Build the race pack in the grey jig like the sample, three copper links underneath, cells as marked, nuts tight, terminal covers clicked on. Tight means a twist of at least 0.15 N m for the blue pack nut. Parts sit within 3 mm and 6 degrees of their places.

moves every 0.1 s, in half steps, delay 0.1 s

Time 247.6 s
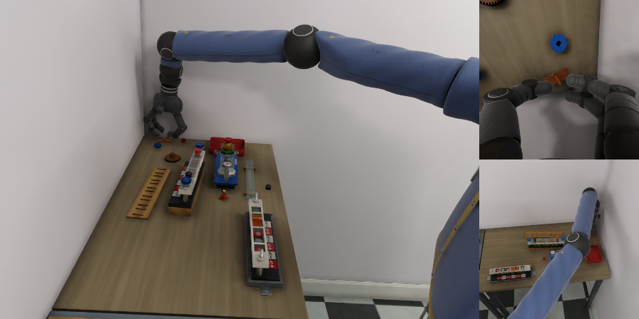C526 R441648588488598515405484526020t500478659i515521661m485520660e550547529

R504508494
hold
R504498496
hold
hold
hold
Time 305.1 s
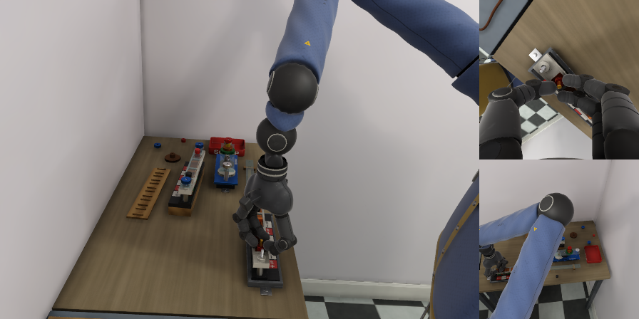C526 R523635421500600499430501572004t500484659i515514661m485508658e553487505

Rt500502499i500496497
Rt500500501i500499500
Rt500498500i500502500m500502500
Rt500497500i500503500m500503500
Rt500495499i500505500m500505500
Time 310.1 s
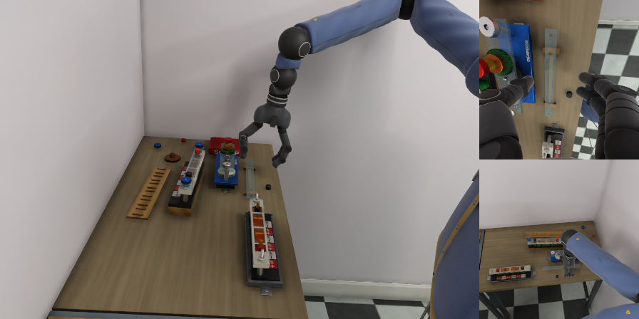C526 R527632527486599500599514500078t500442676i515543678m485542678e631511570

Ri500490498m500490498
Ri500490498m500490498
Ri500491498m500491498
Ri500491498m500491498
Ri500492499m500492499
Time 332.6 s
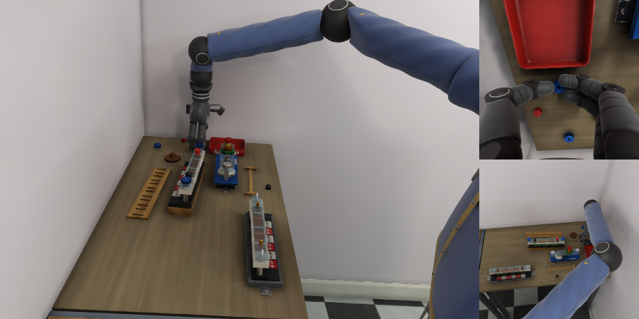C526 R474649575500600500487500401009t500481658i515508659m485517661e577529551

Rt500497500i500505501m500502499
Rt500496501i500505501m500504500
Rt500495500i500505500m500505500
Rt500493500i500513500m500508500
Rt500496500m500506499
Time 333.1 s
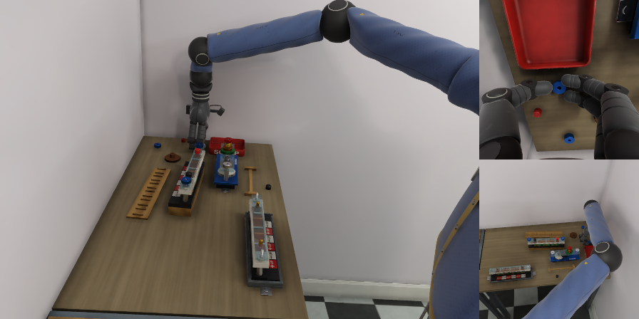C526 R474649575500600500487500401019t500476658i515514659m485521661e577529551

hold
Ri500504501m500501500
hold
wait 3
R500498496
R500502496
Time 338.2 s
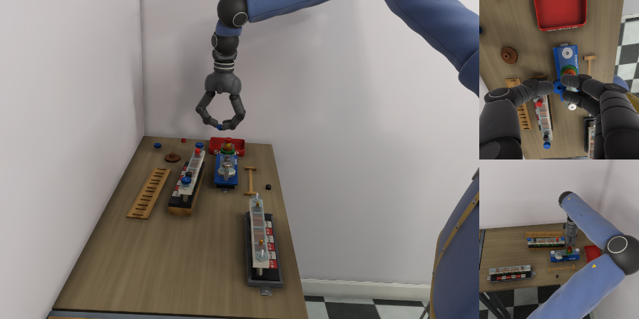C526 R496612530500600501600500496012t500480659i515512661m485516660e599490549

R541490411498422498500e508492498
R541490411498424498500e506502504
R543490413498424498500
R543488411498424498500
R544488407498424498500
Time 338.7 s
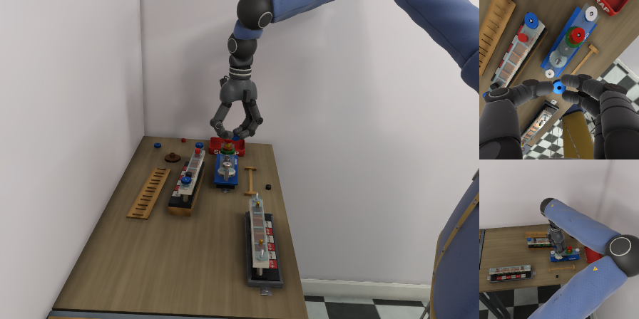C526 R506610509500600501580500560012t500480659i515512661m485516660e601487548

R546488403498424498500e496474480
R548492403498426498500e492474478
R548498403498428500500e488480478
R544514405498432500500e476490480
R541534415498440498500e464506483
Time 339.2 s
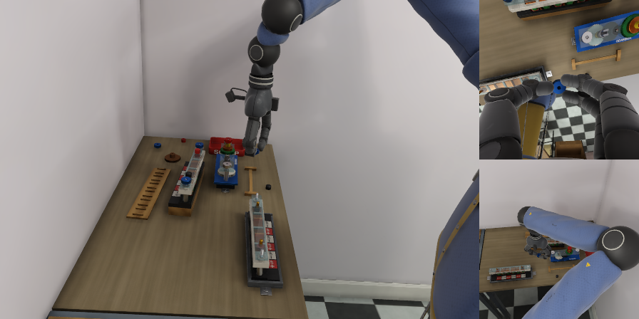C526 R520609480499600501514499599012t500480659i515512661m485516660e597478540

R531554434498448498500e458522489
R519566460498458498500e460534499
R508560482498472500500e470536506
R502542494498488500500
R502522496
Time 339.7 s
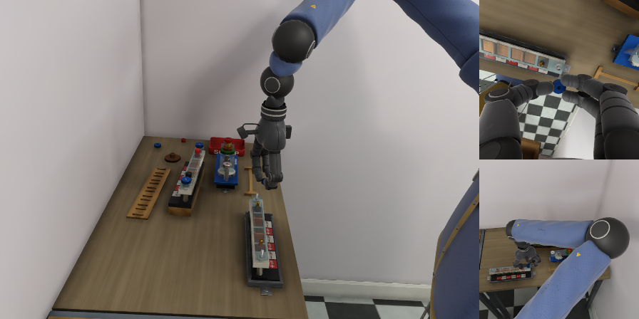C526 R526624468500600500474500597012t500480659i515512661m485516660e587484538

R502508496t500506498i500495497m500493496
Rt500505498m500494496
hold
hold
hold
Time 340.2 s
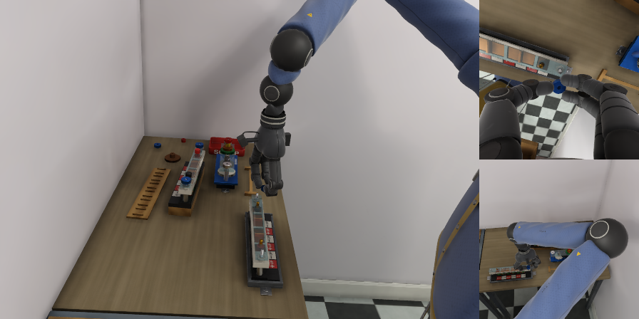C526 R526626468500600500474500597012t500480659i515512661m485516660e587485539

hold
hold
R490498496500498500500
R480498494
R476498492
R478498492500500502500
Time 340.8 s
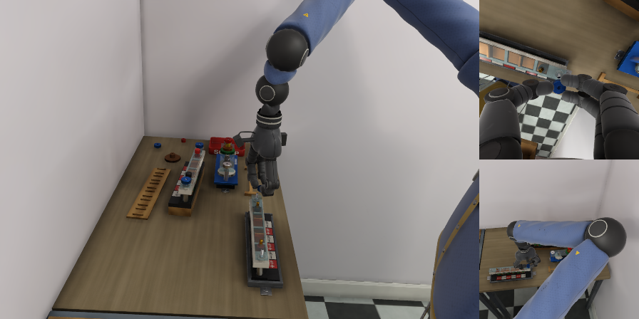C526 R522627467501600500474500596012t500480659i515512661m485516660e584486537

R488500494
R498500498
R502502498
R500506498
R500508496
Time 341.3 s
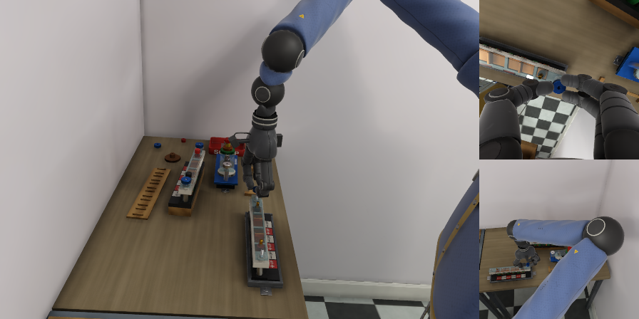C526 R520628467500600500474500596012t500480659i515512661m485516660e583487537

R500506496
R502502498
R502500498
hold
hold
hold
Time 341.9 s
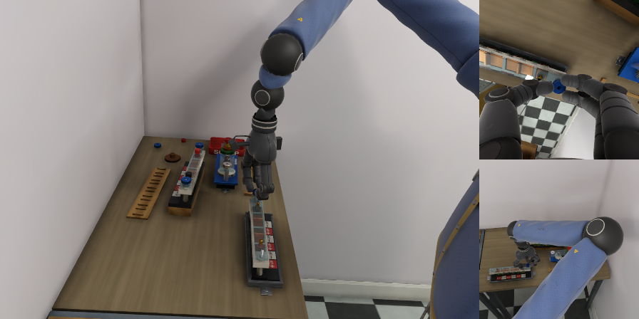C526 R521629467500600500474500596012t500480659i515512661m485516660e583488537

hold
R500498498500512500500
R500500498500530500500e500506504
R502502498500552500500
R502500496502572500500
R502502496502584500500t500506497m500493496e498520512
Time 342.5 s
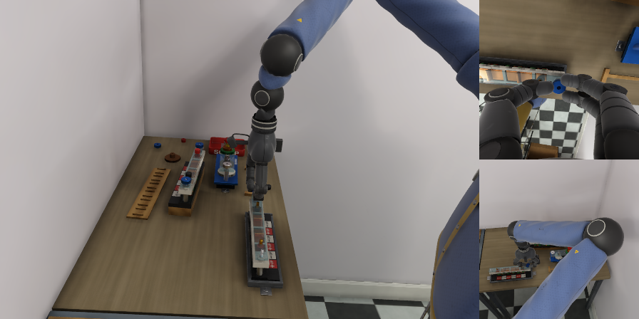C526 R521630467500600500511500599012t500480659i515512660m485516660e582490538

R500502496500590500500t500507496i500494497m500492495
R502502496500592500500e500522514
R502502494500592500500
R500502494500592500500m500492496
R500502494500592500500e498520510
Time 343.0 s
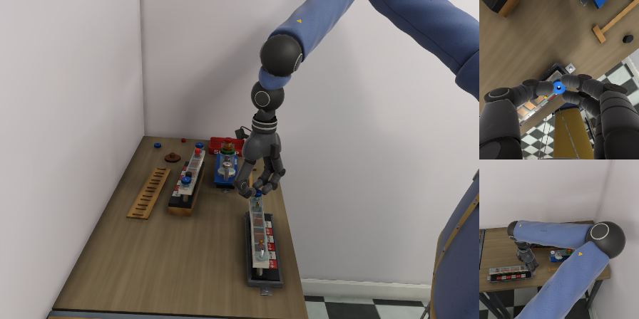C526 R521630467500600500584500555012t500480658i515512660m485516659e582495541

R500502494500592500500
R500502494502592500500
R500502494502594500500e496522508
R498502492500594500500
R498502492500592502500e500520510
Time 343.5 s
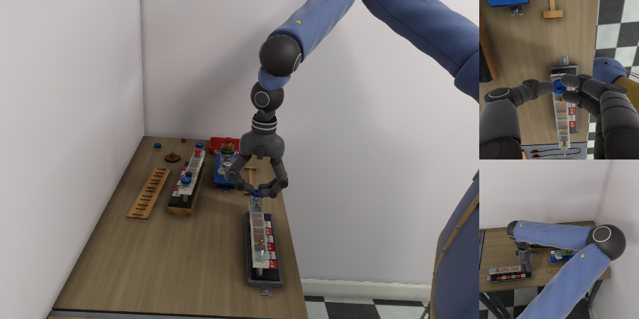C526 R521630467500600500595500469012t500480658i515512660m485516659e582499543

R500502494500592502500e500518508
R498502494500592500500
R498502494500592500500
R498502494502592500500e498520510
R498502496502592500500
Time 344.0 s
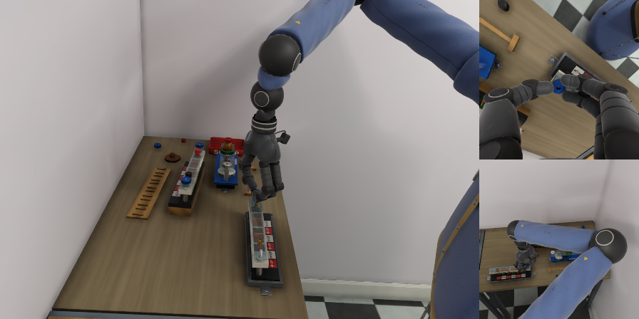C526 R521630467501600500537500407012t500479658i515511660m485516659e581503545

R496502496500592500500e500518508
R498502496500594502500
R498502498502594502500
R498502498502592500500e500520510
R498502500500592500500
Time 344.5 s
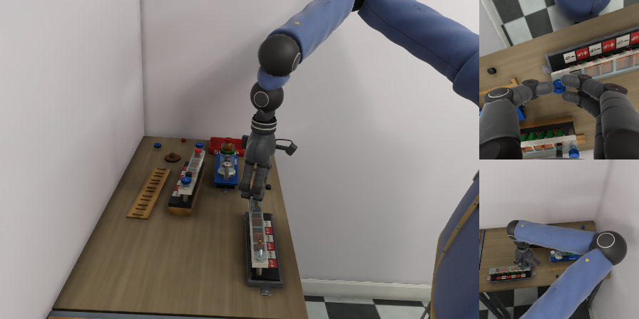C526 R520630466500600500451500413012t500479658i515511660m485516659e581507547

R500502500500592500500e504518510
R500502500500594500500
R500502500502594500500e502520510
R500502500502592500500
R498502500500584500500e502490496
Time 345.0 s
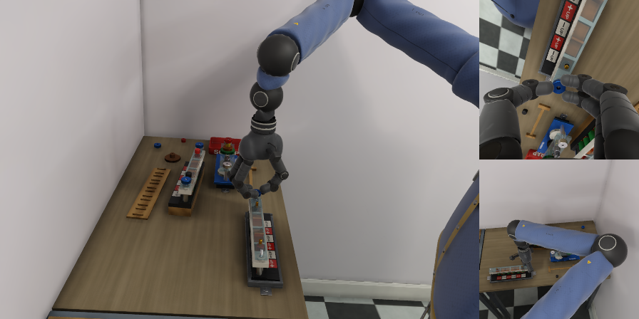C526 R521630466500600500403500475012t500479658i515511660m485516659e581510548

R498502500500572500500e504472492
R500502500502546500500
hold
R500500500500502500500
hold
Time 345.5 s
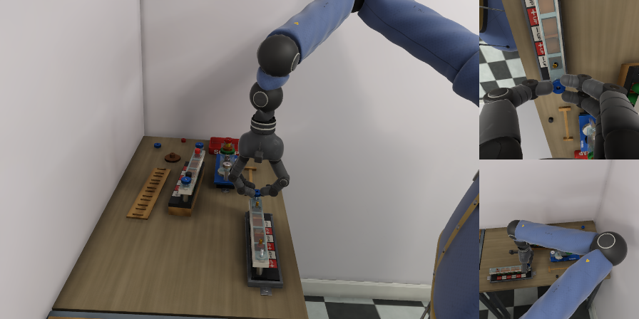C526 R520630467500600499402500519012t500479658i515511660m485515659e582507547

R500498498500500500500
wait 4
R500498498500500500500
hold
hold
hold
R502500498500498500500t500505498i500497499m500496498
R502502498502496500500t500501500i500499500m500499500
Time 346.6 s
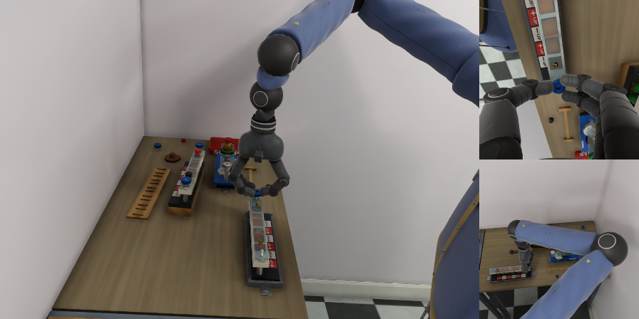C526 R520630467500600499402500519012t500479658i515511660m485515659e582508548

R502502498502488500500t500499500i500501500m500501500
R502502498500476500500t500497500i500503500m500503500
R504502498500454500500t500496500i500504500m500504500
R504500498500432500500t500496500i500504500m500504500e502492498
R502496498500416500500i500503500
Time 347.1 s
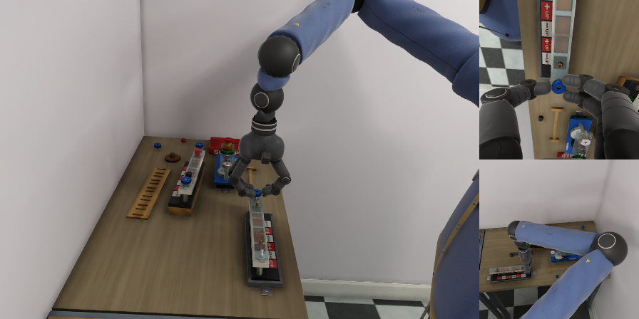C526 R521631467500600500401500484020t500475658i515515660m485519659e582506547

R500496498500408500500t500501500i500502500e504484496
R500498498500406498500i500504500
R500498498500406498500t500502500i500505500m500501500
R500498498500406500500e502488496
R500496498500406500500t500501500m500501501
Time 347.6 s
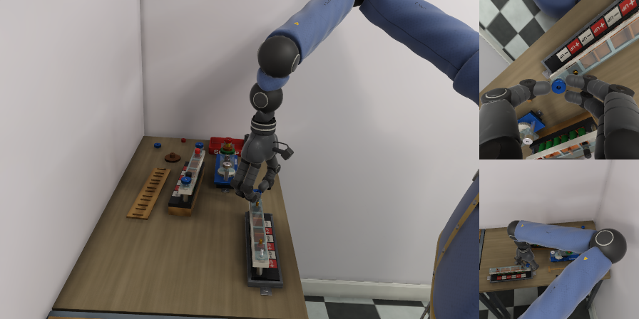C526 R521631467501600500451500413022t500476658i515521660m485521659e582502545

R500496498500406500500e502486496
R500498498500406500500
R498498498500406500500e502486494
R500498498500408500500
R500498496500408500500e502486496
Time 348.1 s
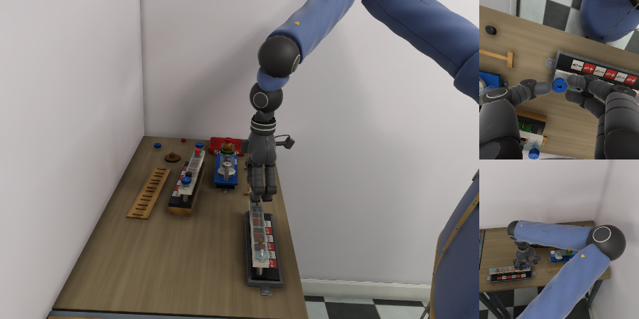C526 R520630467500600500529500404022t500477658i515521660m485521660e582498543

R500498496500406500500
R500496498500406500500e502486494
R500498498500406500500
R500498496500406500500e500486492
R502498496500406498500
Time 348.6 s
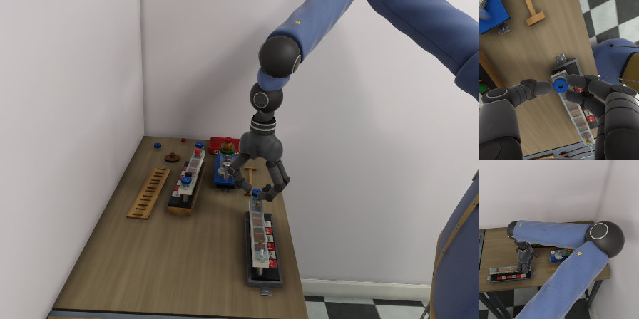C526 R520631467500600500596500472022t500477658i515521660m485521660e581493540

R502496496500406500500e502486492
R500496496500406500500
R502498496500406500500e500486492
R502498496498408500500
R500496496500408500500e502486492
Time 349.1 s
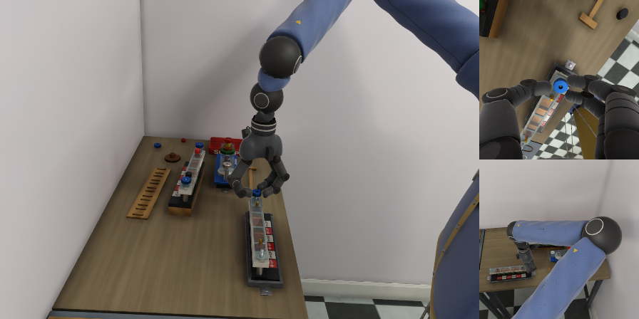C526 R520630466500600500581500558022t500477658i515521660m485521660e581488537

R500498498500406500500
R502498496500406500500e502486492
R502498498500406500500
R502496498500406500500e500484488
R502498498500406500500
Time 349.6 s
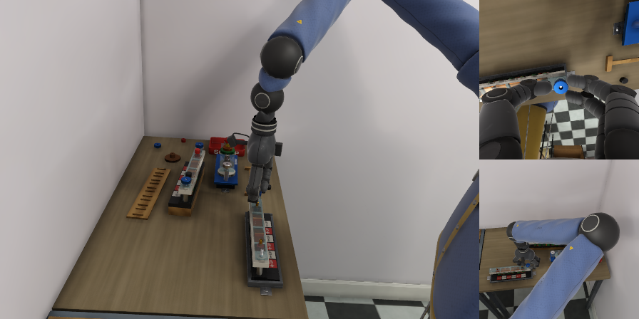C526 R520630466500600500504500600022t500477658i515521660m485521660e581483533

R502498498500406500500e502486490
R502498498500406498500
R502496498500410498500e500486490
R500498498498420500500
R502500498498438500500e500492494
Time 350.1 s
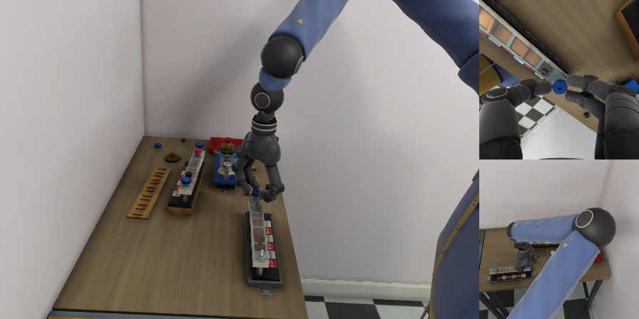C526 R521631466500600500427500568022t500477658i515521660m485521660e581479530

R502500498500468500500
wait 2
R500496498500500500500
hold
R500498498t500506500i500495500m500495500
hold
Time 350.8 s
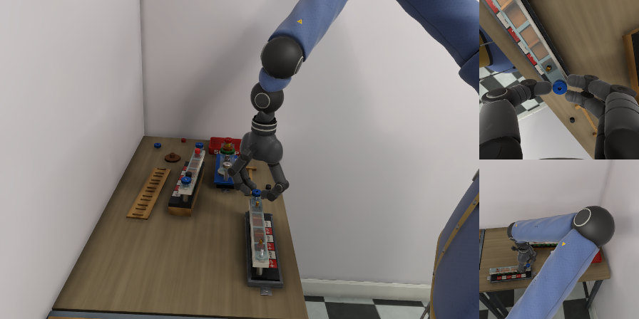C526 R521631466500600499418500557022t500477658i515521660m485521660e581477529

Ri500495500m500495500
Rt500498500i500495500m500500499
Ri500495499m500500499
Rt500501499i500499499m500498499
R502498498t500505498i500499499m500496499
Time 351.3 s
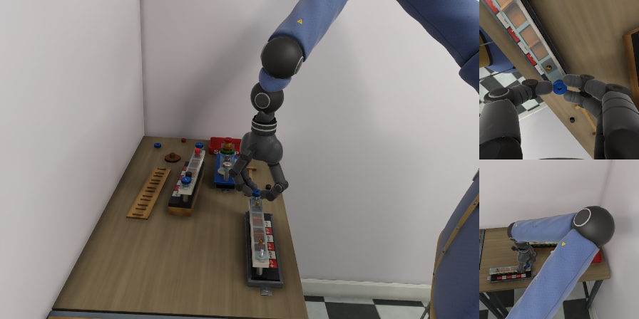C526 R521631467500600499418500557016t500478659i515514660m485519660e581478529

Rt500507497i500498498m500495498
hold
Ri500497498m500495497
hold
Rm500494498
hold
R500498498500504500500
R500498498500516500500
R502498498500536500500
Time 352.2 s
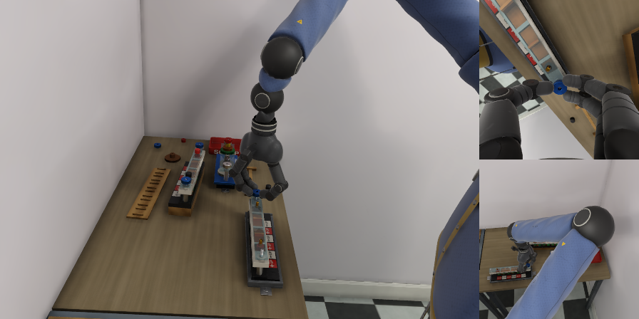C526 R521631466500600500418500558014t500480658i515515659m485518660e581478529

R500498498500560500500t500506497i500497499m500494497
R500498496500576500500t500507497i500496499m500493497e501544536
R500498496502584500500t500508497e499554540
R500498496502586500500i500495498m500492496
R500498496502588500500
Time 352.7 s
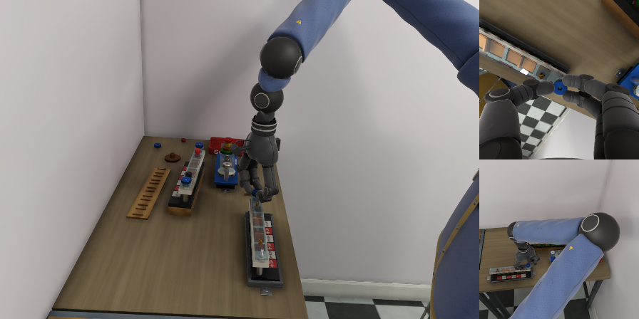C526 R521631467500600500472500596012t500481658i515514660m485517660e581487536

R500498496502590502500e500520514
R500498496500592502500
R500498496500592500500e502520514
R500498498500592500500
R500498496502594500500e498518510
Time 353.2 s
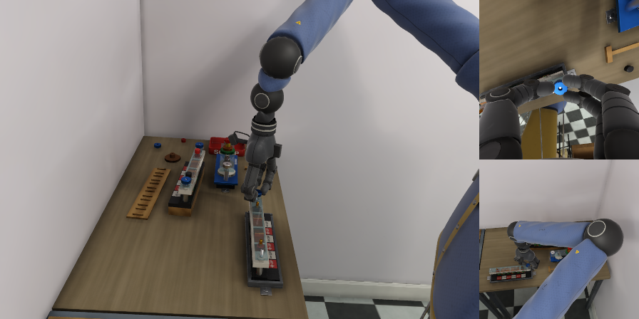C526 R520631467500600500555500583012t500481658i515514660m485517660e582492539

R500498496502594500500
R500498496500592500500e500518510
R500498498500592500500
R500498496502592500500
R500498496502594500500e498518510
